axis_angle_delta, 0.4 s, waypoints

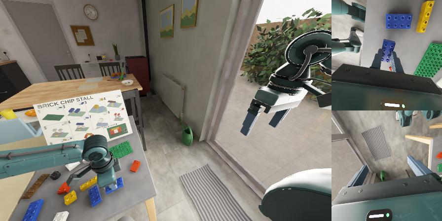R 274 -382 315, 0 0 -100, 0 100 0, 110. L 385 108 58, -1 1 -100, 98 18 0, 24. Base. Camera 114 -27 539, 80 -25 -54, -30 -95 0

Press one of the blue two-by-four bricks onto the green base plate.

right position: 0.0 0.0 0.0
left position: 7.2 -0.1 1.6; rotation: 0.00 0.01 -1.00 30.0; gripper: 1.4
base: 0.0 0.0 0.0
